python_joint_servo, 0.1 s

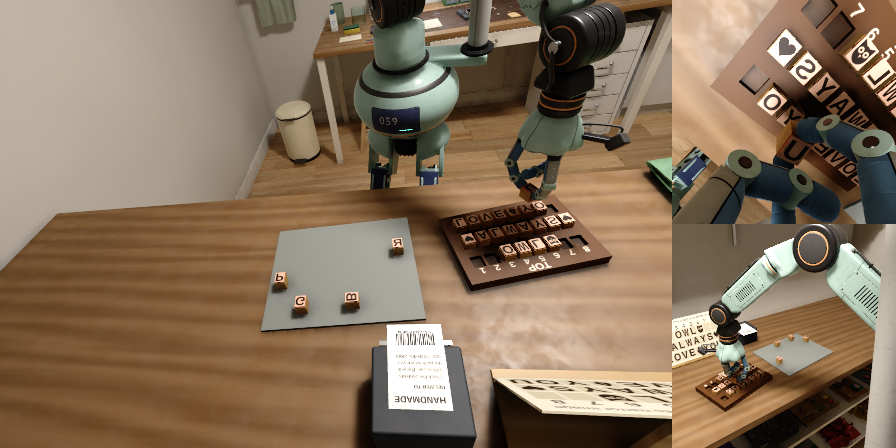R joints -38 41 86 -8 48 93, 445 343 907, 2 -3 -100, 64 -77 3, 29, tips 0 28 102, 18 9 146, -17 9 146. Torso joints 289. Camera 1024 230 1356, -64 -35 -68, -32 93 -17
arm.servo_j([-0.656, 0.722, 1.496, -0.146, 0.833, 1.624])
arm.gripper.move(0.029)
arm.move_thumb(0.000, 0.028, 0.102)
arm.move_index(0.018, 0.009, 0.146)
arm.move_middle(-0.017, 0.009, 0.146)
torso.move(0.289)

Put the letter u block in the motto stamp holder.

arm.servo_j([-0.726, 0.769, 1.442, -0.152, 0.844, 1.873])
arm.gripper.move(0.014)
arm.move_index(0.007, 0.009, 0.141)
arm.move_middle(-0.006, 0.008, 0.141)
